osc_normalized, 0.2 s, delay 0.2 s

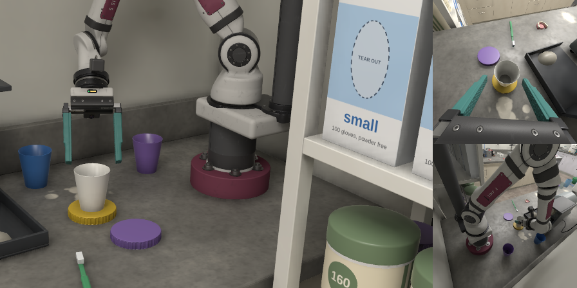R 302 -48 103, 31 61 -73, 90 -44 1, 80. Camera 859 964 552, -61 -72 -34, -78 63 6

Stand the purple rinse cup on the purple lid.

[-0.103, -0.024, 0.064, 0.002, -0.002, 0.372, -0.99]
